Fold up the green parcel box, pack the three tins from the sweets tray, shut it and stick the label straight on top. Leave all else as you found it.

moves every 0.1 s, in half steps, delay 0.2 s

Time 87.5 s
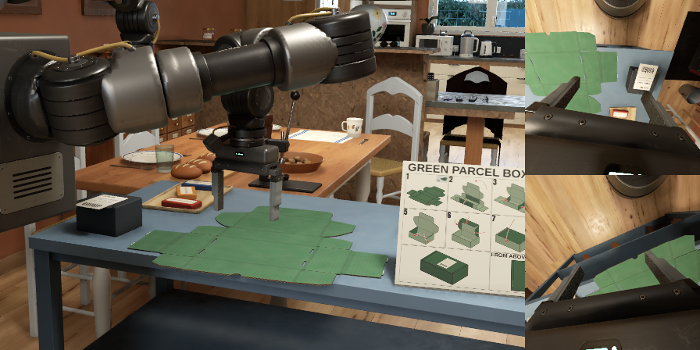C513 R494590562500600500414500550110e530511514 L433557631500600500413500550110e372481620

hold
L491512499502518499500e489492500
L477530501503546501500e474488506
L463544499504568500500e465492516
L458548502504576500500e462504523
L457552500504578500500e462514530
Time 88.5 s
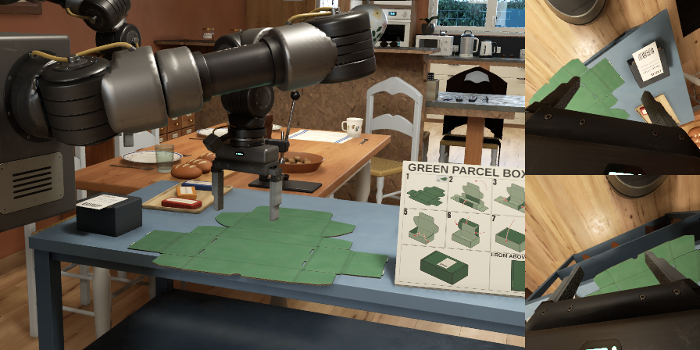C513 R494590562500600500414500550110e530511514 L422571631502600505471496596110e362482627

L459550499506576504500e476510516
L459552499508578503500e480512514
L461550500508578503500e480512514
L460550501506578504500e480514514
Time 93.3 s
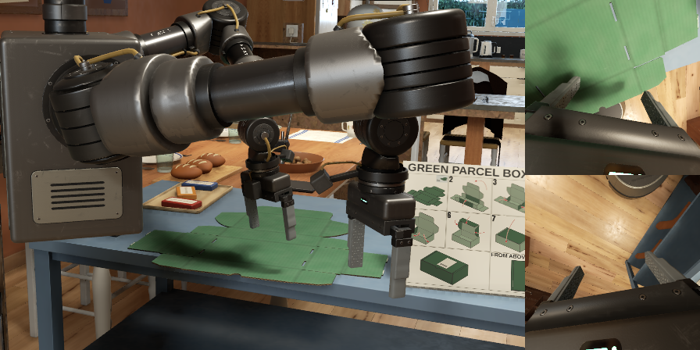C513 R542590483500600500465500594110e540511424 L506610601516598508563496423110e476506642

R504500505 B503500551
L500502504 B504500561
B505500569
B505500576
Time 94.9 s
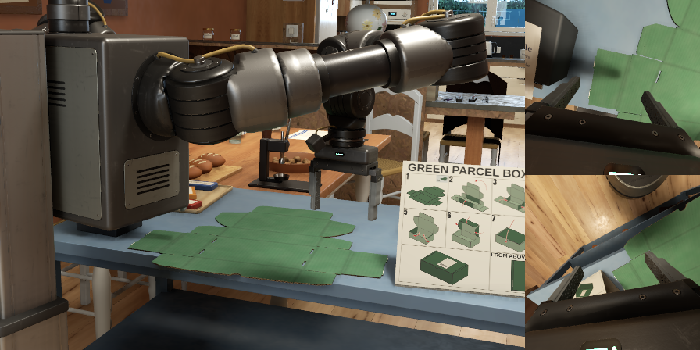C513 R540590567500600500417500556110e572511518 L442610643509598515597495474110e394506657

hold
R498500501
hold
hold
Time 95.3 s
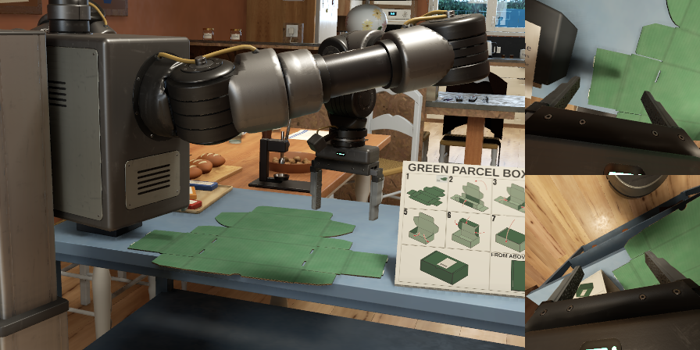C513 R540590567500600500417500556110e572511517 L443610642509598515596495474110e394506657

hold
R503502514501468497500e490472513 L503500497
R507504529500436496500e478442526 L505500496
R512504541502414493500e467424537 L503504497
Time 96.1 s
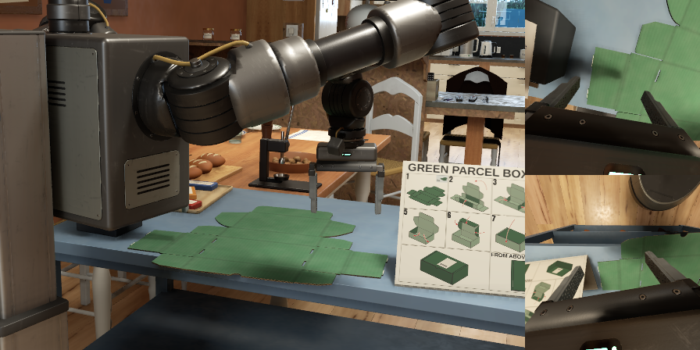C513 R543591575504600501400504497110e567499524 L443612642509598515596495474110e396507657

R509506539502410493500 L500510500
R510506541502412493500 L498512501
R510506541502412493500 L498512501
R510504541502412493500 L500512500
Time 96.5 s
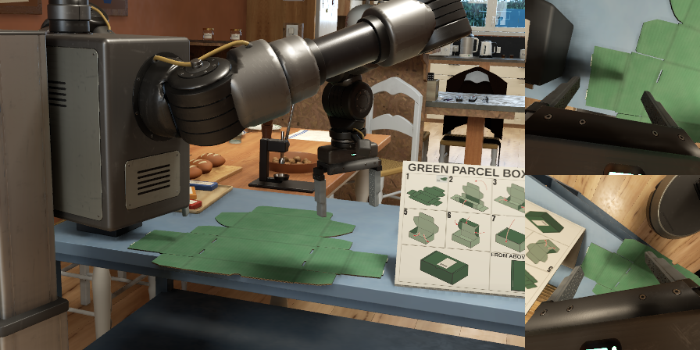C513 R545593582507600505418508443110e566500529 L443614642509598515596495474110e396509658

R510504541502412493500 L500510500
R509506539502412493500 L500510500
R509506539502412493500 L500512500
R507506540502410493500e491496516 L500512500
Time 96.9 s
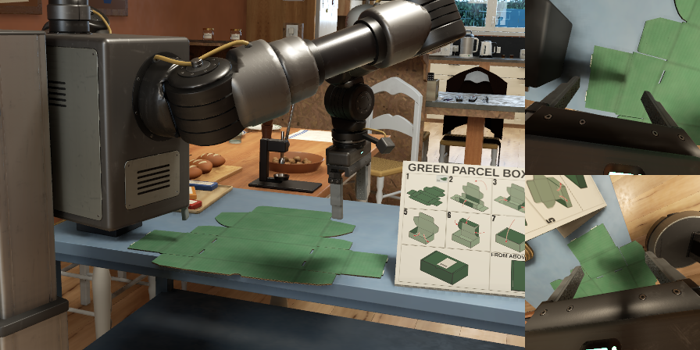C513 R547594590506599510463511408110e565501532 L443616642509598515596495474110e397511658

R509506539501410491500 L500512500
R509506539501410491500 L500510500
R507506540502412493500 L500512500
R507508540502412493500 L500512500
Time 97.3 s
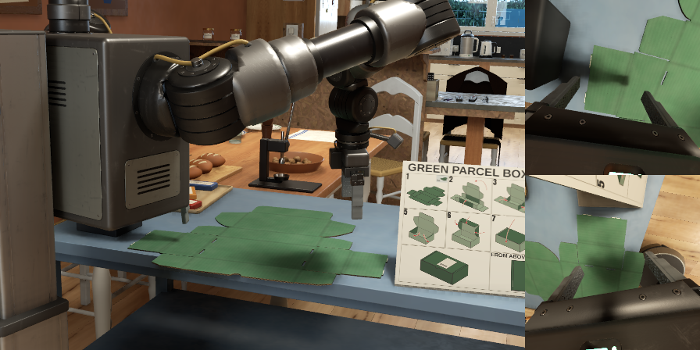C513 R548595597505599513520512403110e563500535 L443618642509598515596496474110e397513658

R509516539502414493500e486502525 L500512500e500518504
R509532539503414490500e491520527 L500510500e495524504
R508550538503418490500e496540529 L500510500e493526505
R509568533504422488500e499554530 L500512500e497522503
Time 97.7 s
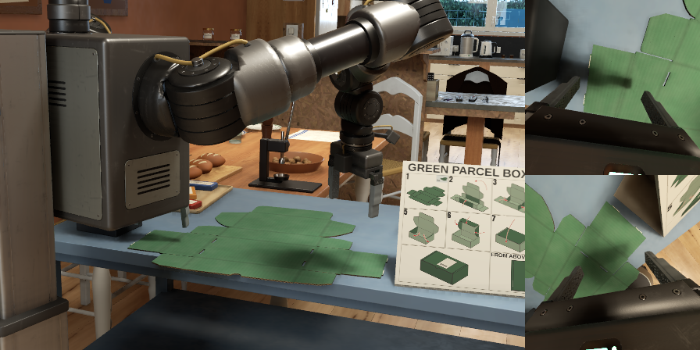C513 R550598605501599515570510429110e561502540 L443620642509598515596496474110e397516659

R514584529504430488500e502566527 L500512500
R528602517503450490500e507582519 L500512500
R538614504502468495500e509584512 L500510500
R533584498e509558501
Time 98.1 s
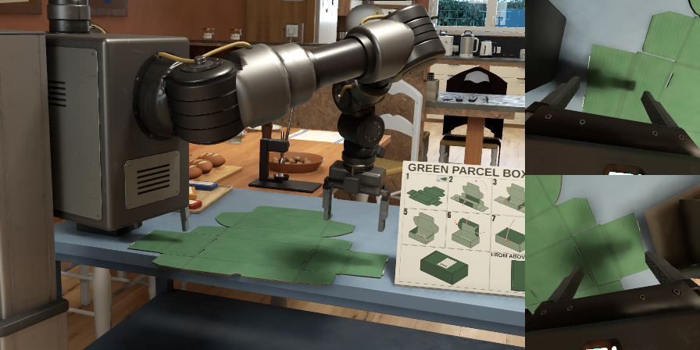C513 R553613611500599517594505467110e561514546 L443623642509598515596495474110e396519659

hold
R502504499502500499500 L497500499
hold
L497500499
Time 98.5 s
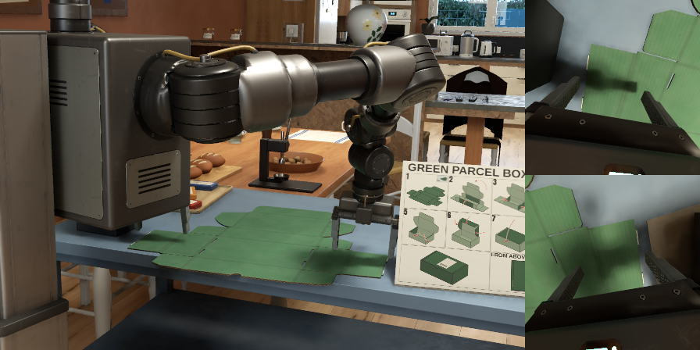C513 R557624610500598518596505474110e562521546 L443624642509598515596496474110e397520659

hold
R503504501 L502502499
R501518502e501520502 L501518502
R501534504e503540501 L501534502
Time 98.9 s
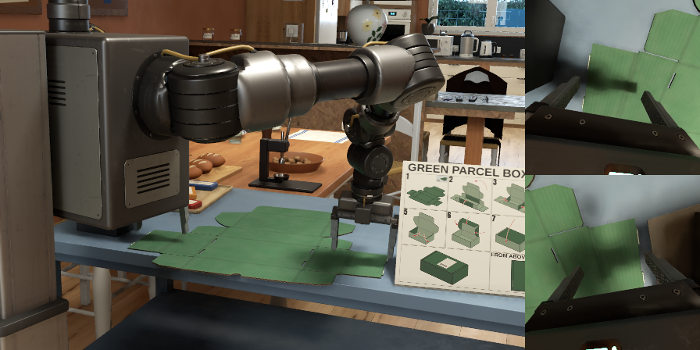C513 R557624610500598518596505474110e562521546 L443624642509598515596496474110e397520659

R500536504 L501536502
R499526503 L504524500
R490510502 L512510497
R482506503 L519506495
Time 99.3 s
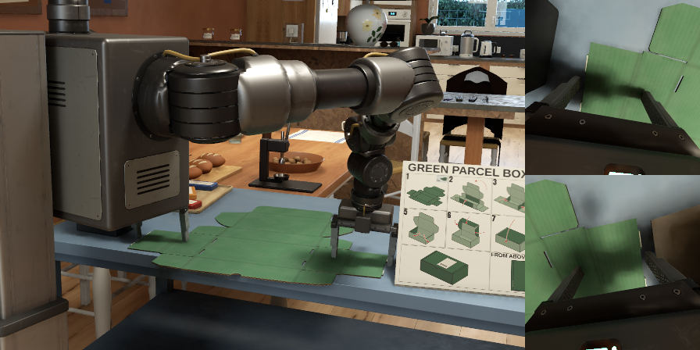C513 R557629611501598518596504473110e562527547 L443629642508598515596496474110e398524660

R481504505 L522506496
R487502505 L514502499
R489490504 L511490500
R489476504 L513478499500502496500
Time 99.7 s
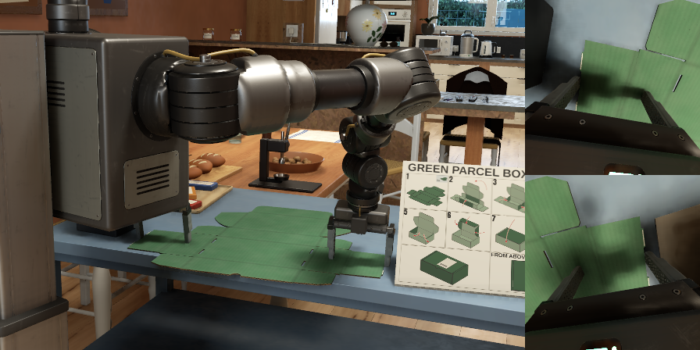C513 R555629611502598517596503473110e561527548 L445629641507599516597498474110e400524659

R485464506 L514466497
R481462505 L517462493
R476464505 L520462492
R479470506 L519468495
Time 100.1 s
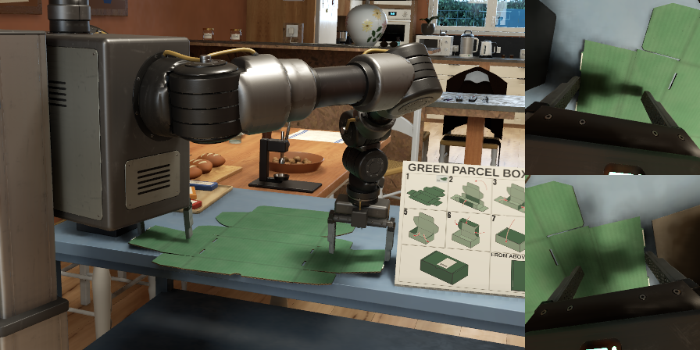C513 R555624611502598517596503473110e561524547 L446624641507598516596498473110e400520659

R500492500 L500488500
R522516496 L477512507
R526542494 L475540508
R512552497 L487554505
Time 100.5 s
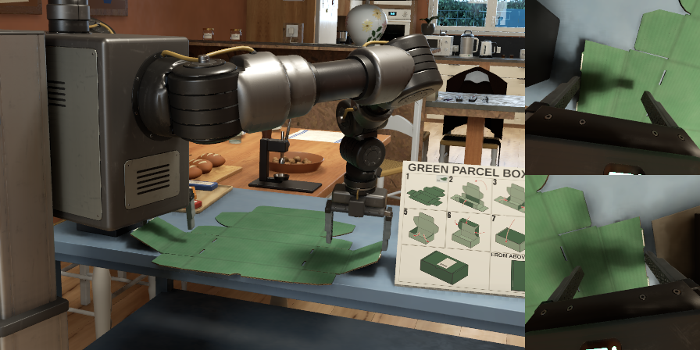C513 R555621611501598518596504474110e562522546 L445621641508598516596497473110e399519659

R492542501 L507542497
R486520503 L516516496
R488504503 L519478495499500496500e511482496
L521456494497500493500e495464498
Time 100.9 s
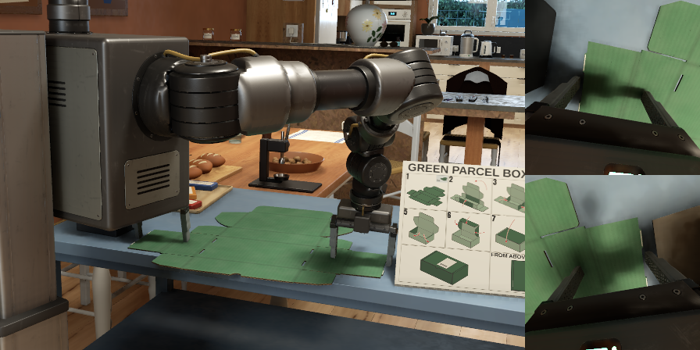C513 R556629611501598518596504473110e562528547 L445629642508598516596496473110e399525659

L531438492497500488500e492452497
L545438489497500486500
L556444484497500486500
L566456483
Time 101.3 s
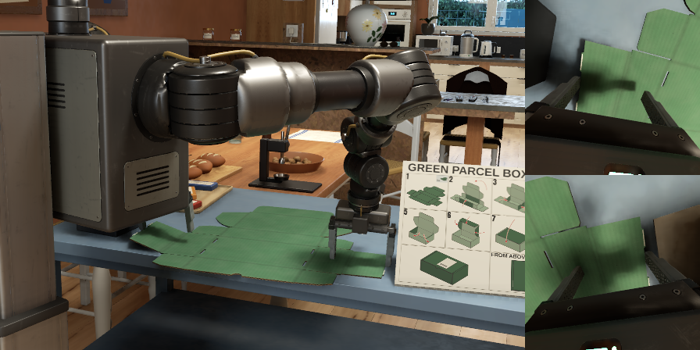C513 R556629611502598517596502473110e562528547 L448620641511598515596493473110e398517659

L574470480
L579490478499500496500
L576514479502500506500
R486500508 L570538481504500516500
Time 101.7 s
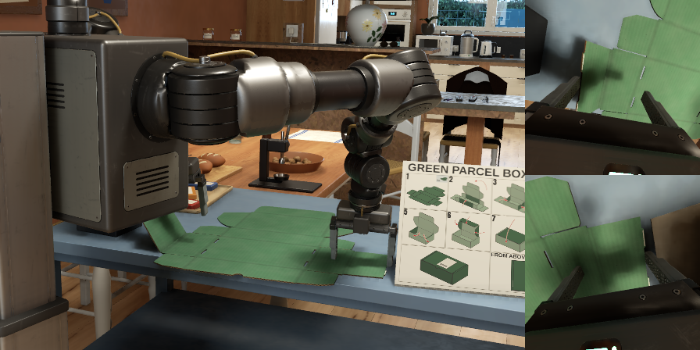C513 R557629611503598517596502473110e562528547 L458611638510598516596494474110e407511655

L558562484505500524500
L547578488505500528500
R487500510 L531590492506500528500
R498502505500500500500 L490498508497500493500 B500500500
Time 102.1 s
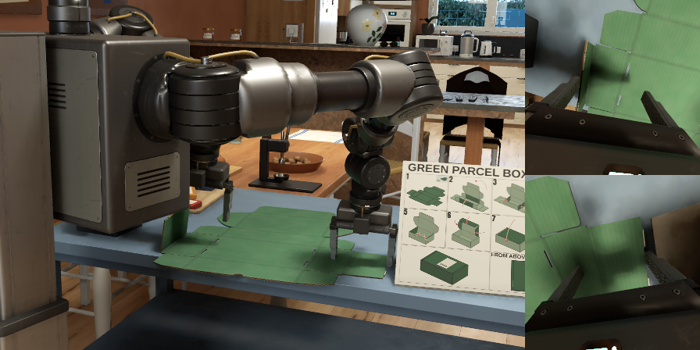C513 R557629610502598518596503473110e562528547 L470613635488597522595518474110e432513641

hold
hold
hold
hold
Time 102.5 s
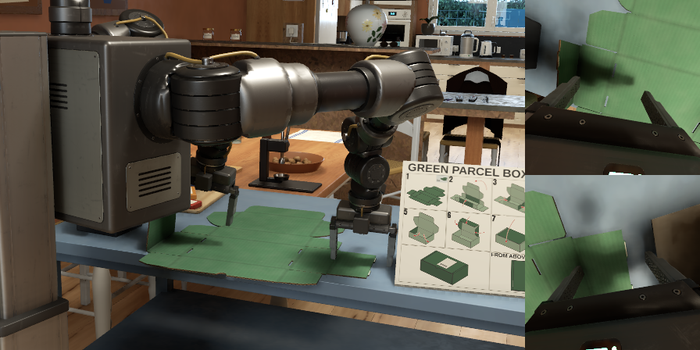C513 R555629611503598517596502473110e562528547 L467613636490597521595515474110e430513643

R507502497
hold
R500502500
L502502499
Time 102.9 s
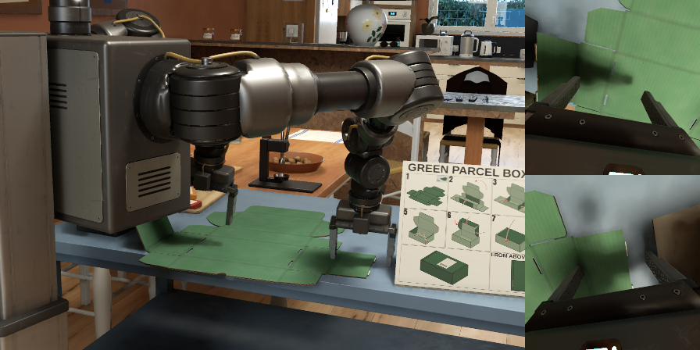C513 R556629611502598518596503473110e562528547 L468613636491597521595514474110e429513643

R495500498 L532516488500502494500
R487498494499502503500 L563534475497502486500
R482496492 L582548468495502483500
R482496492501502504500 L583550470495502483500e535546480
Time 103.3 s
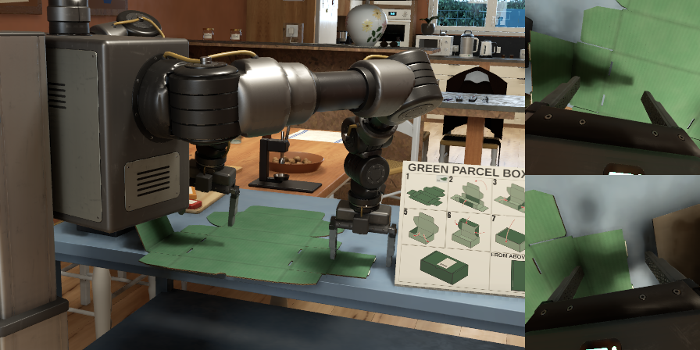C513 R556629610502598518596503473110e562528546 L473616634495598520596511473110e431516642

R484498493501502502500 L565548474496504484500e528538483
R488500496501502502500 L545546482
R487502501 L522544491498500494500
R490504502 L507540497499500496500
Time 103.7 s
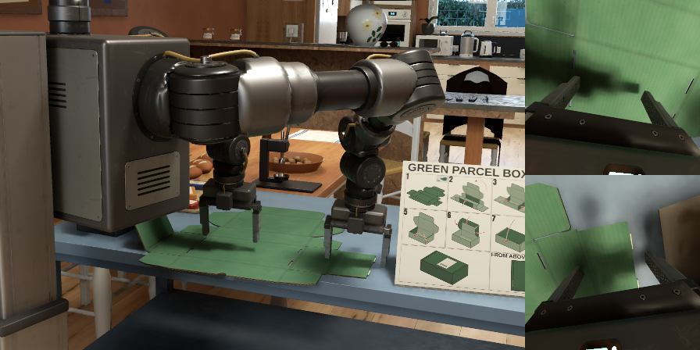C513 R553629609500598518596505471110e562527546 L486625629504598517596501471110e437524639

R492506501 L500528500
R492508501
R493510503
R489508504
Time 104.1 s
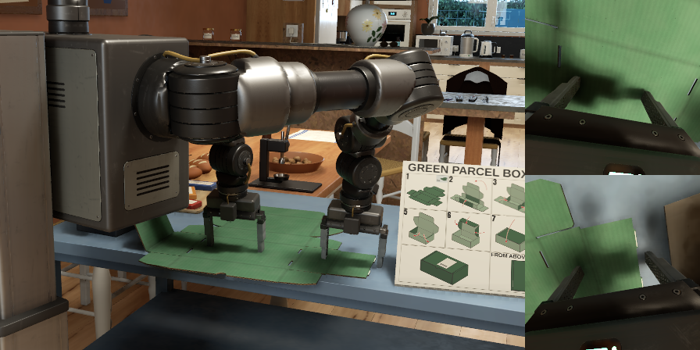C513 R551629609501598518596504472110e562528546 L487629629505598517596500472110e438527638

R483508507
R480506508
R481506507
R489504504
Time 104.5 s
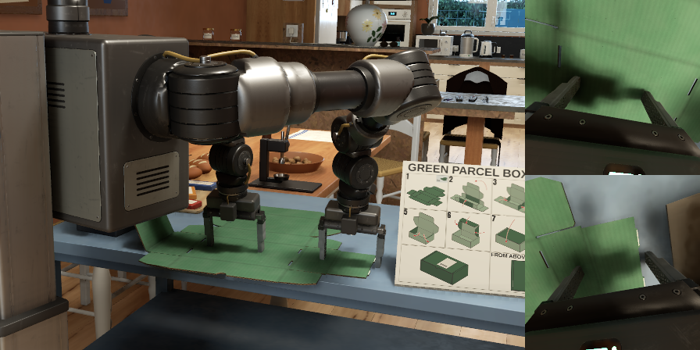C513 R549629610502598518596503471110e561528548 L487629629505598517596500472110e438527638

R491492506
R491476506
R490462506
R486458508
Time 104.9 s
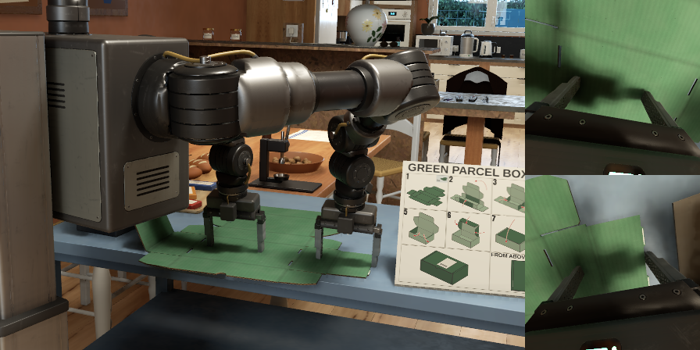C513 R548628610502598517596504471110e561527548 L487629629505598517596500472110e438527638

R480460508
R478466509
R503490503
R534514493
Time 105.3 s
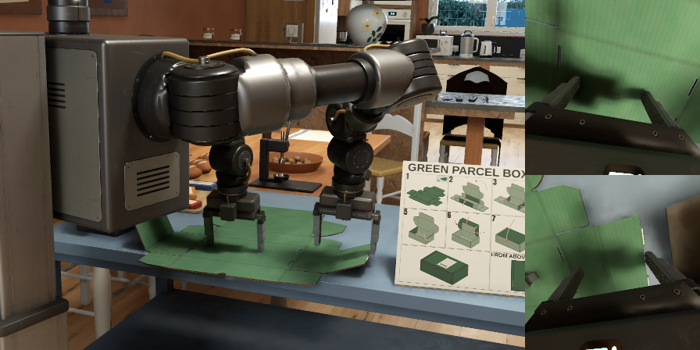C513 R546620610502598518596504471110e561522547 L487629628505598517596500472110e438527638

R541522490
hold
hold
hold
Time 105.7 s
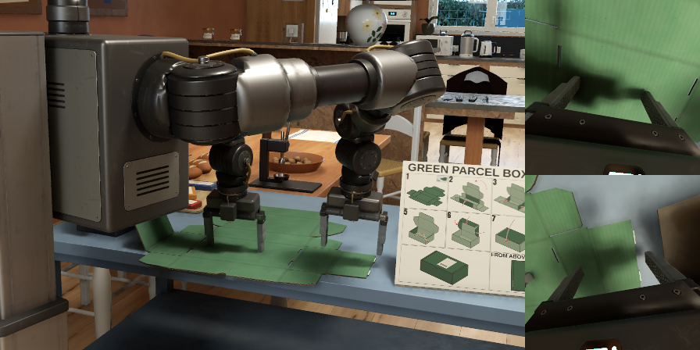C513 R551622609500598518596505472110e563524544 L487629628505598517596500472110e438527638

hold
hold
R503502503
R504504505
hold
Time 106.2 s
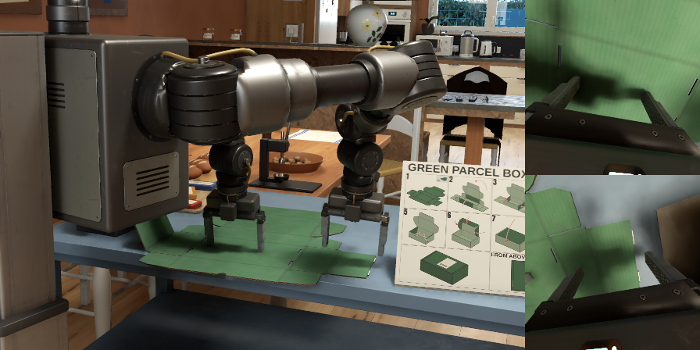C513 R551622609500598518596505472110e563524544 L487629628505598517596500472110e438527638

hold
hold
R495526504 L494526502
R490546506 L491532504
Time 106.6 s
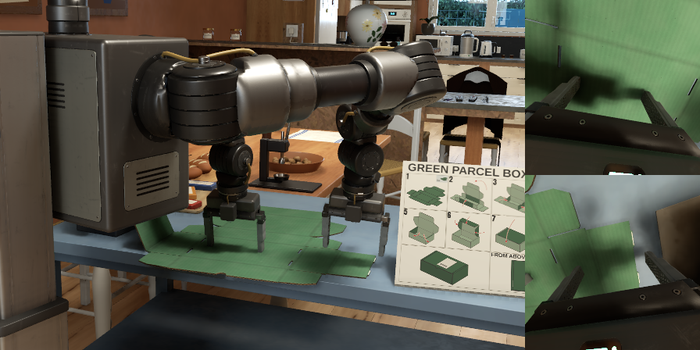C513 R552622609500598518596505472110e563524544 L487629628505598517596500472110e438527638

R490550506499500498500 L489534504
R492530507
R490512508
R486506508
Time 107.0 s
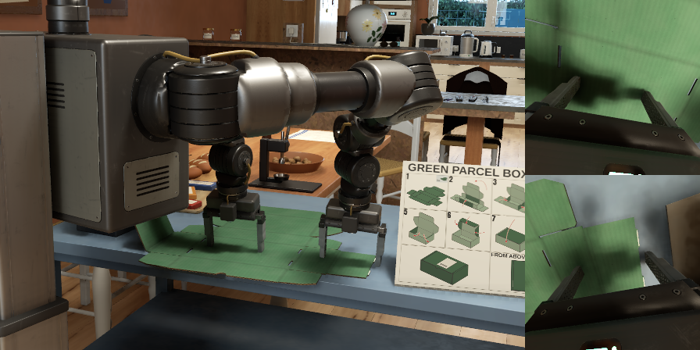C513 R550629610501598518596504471110e562529547 L487629628505598518596500472110e438527638

R482506509
R481506512
R485504510
R488500509e497492503
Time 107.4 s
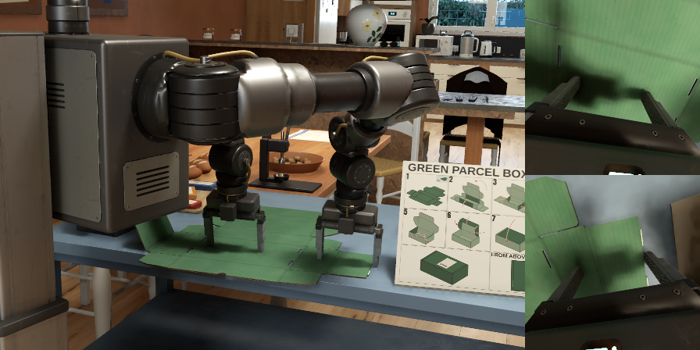C513 R548629610503598518596502471110e561529548 L487629628505598518596500472110e438527638

R487488510
R485472510
R481460512
R478460511
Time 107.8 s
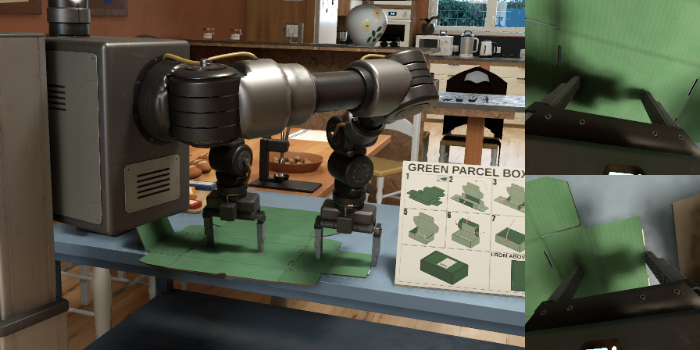C513 R548627610503598518596502471110e560526549 L487629629505598517596500472110e437527639

R473462513
R477468511
R501492504
R533518496
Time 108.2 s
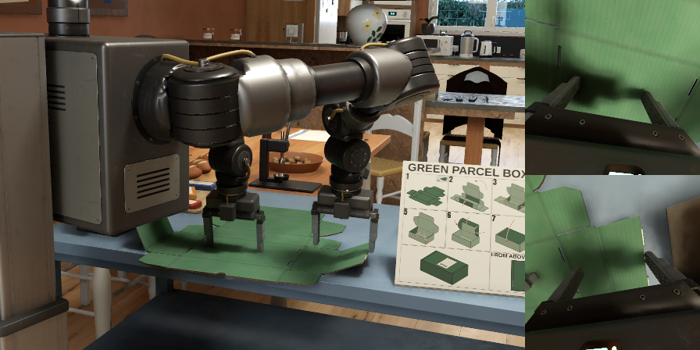C513 R546619611503598518596502471110e560521549 L487629629505598517596500472110e437527639

R538524494
R523514498
hold
hold
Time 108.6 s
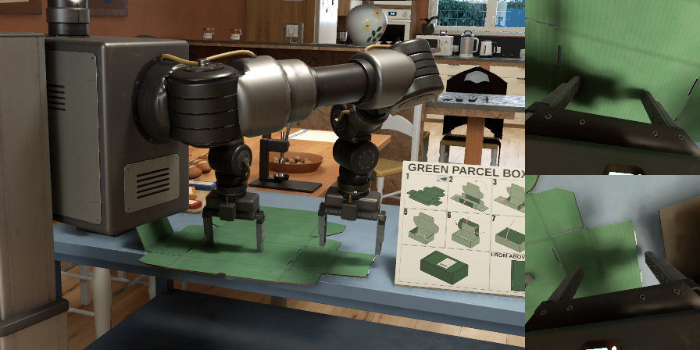C513 R550622610501598518596504472110e562523546 L487629629505598517596500472109e437527639

hold
hold
hold
R502504506
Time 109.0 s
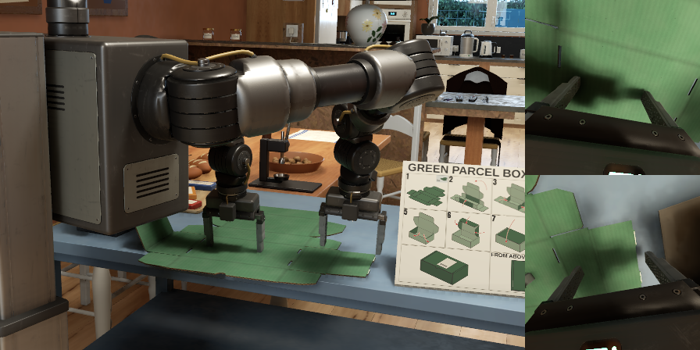C513 R550622610501598518596504472110e562523546 L487629629505598517596500472109e437527639

hold
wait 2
R498530505 L493528505
R496552506 L493524505
R496552506
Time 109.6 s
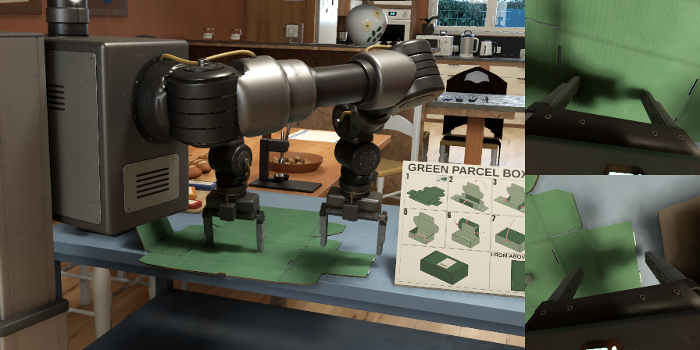C513 R551622610501598518596504471110e562524546 L487629629505598517596500472109e438527639

R496528506
R490510506
R486506508
R482504509 L493522505
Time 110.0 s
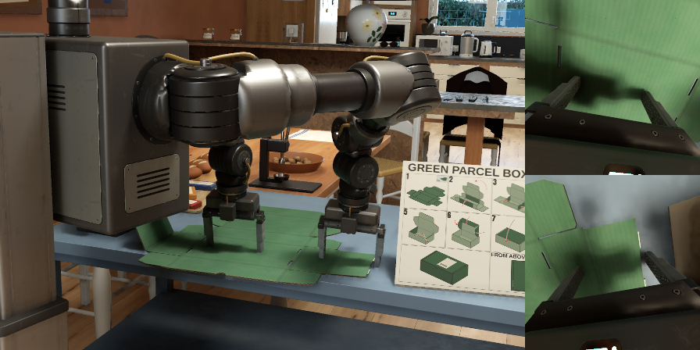C513 R550629610502598518596504471110e561528547 L487629629505598517596500472109e437527639

R480502510
R481488507500500504500
R481470507501500508500
R478458509502500510500
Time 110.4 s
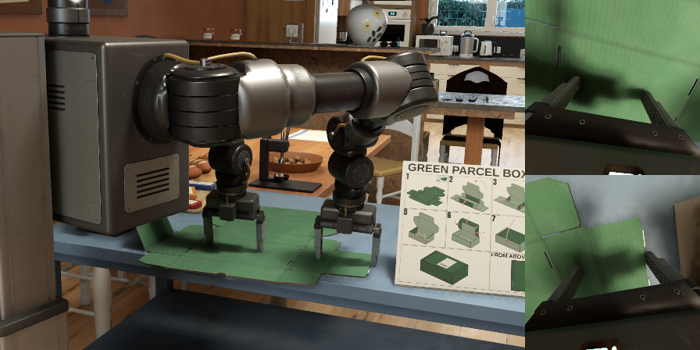C513 R548629611503598518596503471110e560528549 L487629629505598517596500471110e437527639

R500502504500500500500 L499502503500500500500
hold
hold
hold
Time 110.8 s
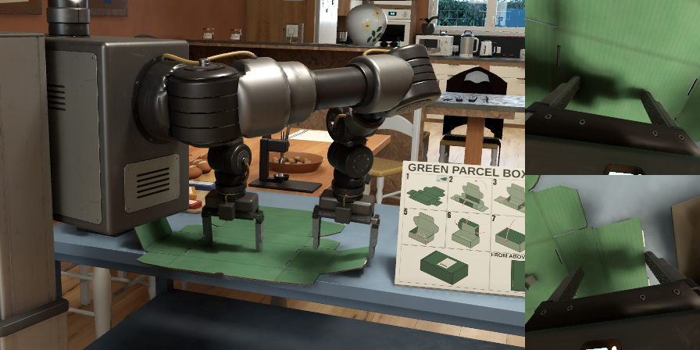C513 R547626611502598518596504471110e561527548 L486628629505598517596500471110e437527639

R500498496
L500502500
R503502497 L502506499
R507506495 L502512499
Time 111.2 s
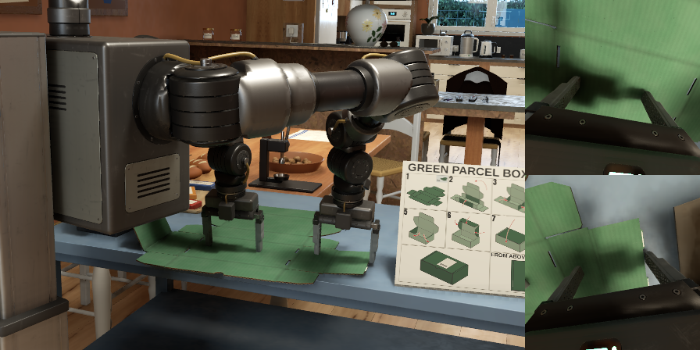C513 R547627611502598518596504471110e561527548 L486629629505598517596500471110e437527639

R507510495 L502514499
R504514499
R497514503499500503500
R488508507 L500514500
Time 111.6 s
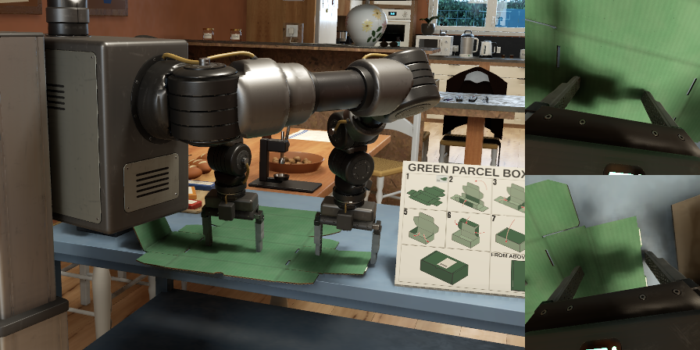C513 R548628610502598518596504471110e561528547 L486629629505598517596500471110e437527639

R483492507501498502500
R485476506501498504500
R481464507502500506500
R478458509501500508500
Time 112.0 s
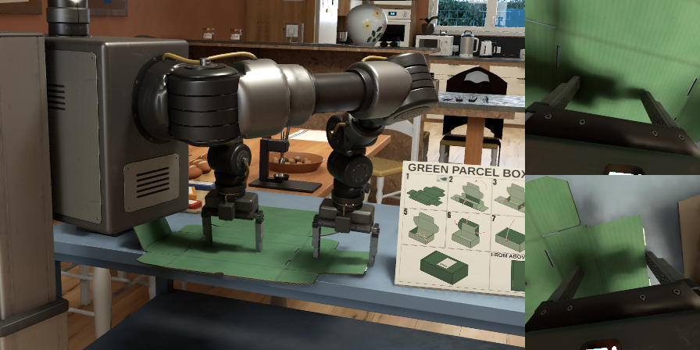C513 R547628611501598518596504471110e561528548 L486629629505598517596500471110e437527639

R468458511502500510500
R459458512503498512500
R450460515503498512500
R441464519
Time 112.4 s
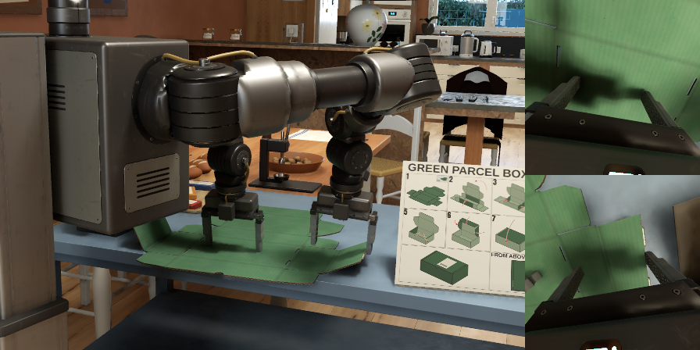C513 R544619612498598519595507471110e561523547 L486629629505598517596500471110e437527639

R437474520
R435486521501500502500e473484534
R435502521499500498500e467496543
R435518521499500496500e461506549
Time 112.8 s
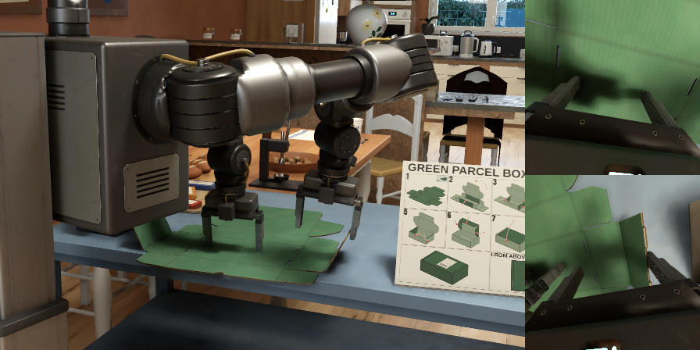C513 R534613615494598520595511472110e558520550 L486629629505598517596500471110e437527639

R437530520499500496500
R441540519499500496500
R458532514
R478518509
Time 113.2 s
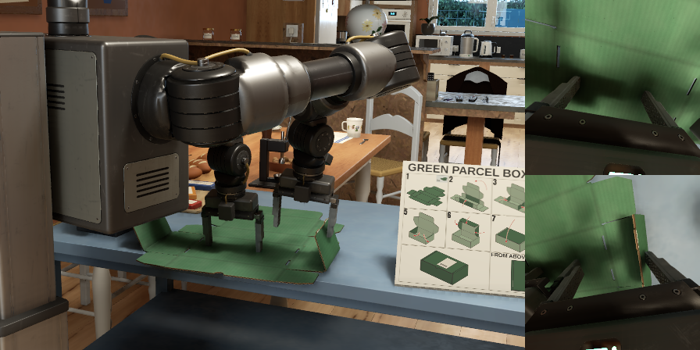C513 R522616618497598519595508471110e551522559 L486629629505598517596500471110e437527639

hold
hold
hold
R504488500499498498500 L491478506
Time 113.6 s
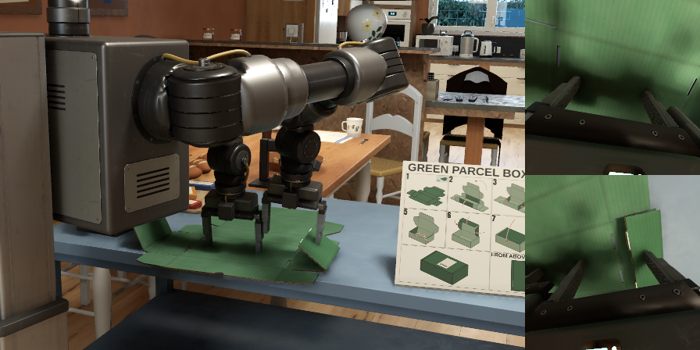C513 R519618619498598519595508471109e550523561 L486629629505598517596500472109e437527639

R516468498499498496500 L475442514
R524448495 L454414535499500498500
R521444494499500496500 L430414551499500496500
R514448497 L420426566498500494500
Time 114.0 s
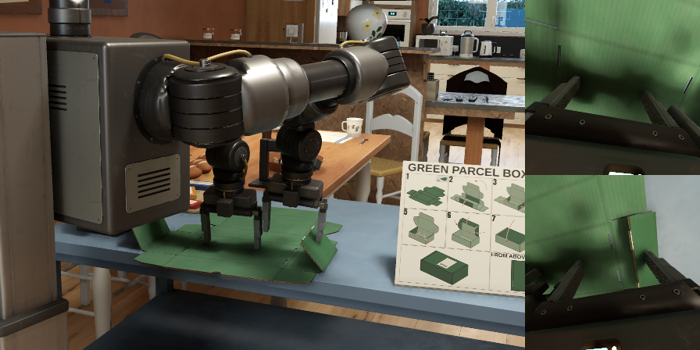C513 R521615619499598518596506472110e551519559 L484622631505598517596500471110e432520643

R513456510501500497500 L422440576500500494500e392444549
R519470542509502496500 L442456587508498493500e412458534
R528484577517502495500 L467470592516498492500
R533496607525502492500 L494484595523498493500
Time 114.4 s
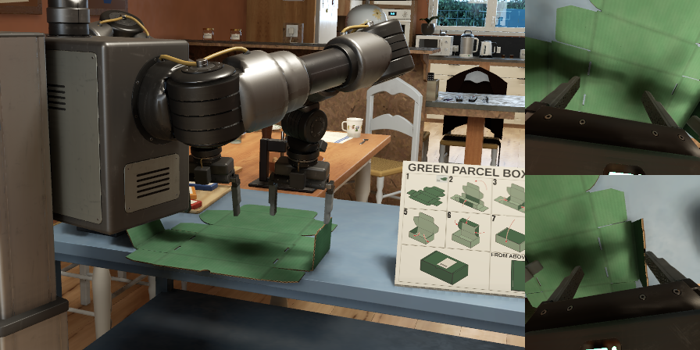C513 R523606620500598519596505472110e551514558 L470609643509598517596496471110e412510652

R537506623529502491500 L510494597529498493500
R540518635532502489500e465538542 L519510604531498492500
R540530635534502489500e463550542 L523524607533498491500
R539546627534502489500e462564541 L525544608533498491500
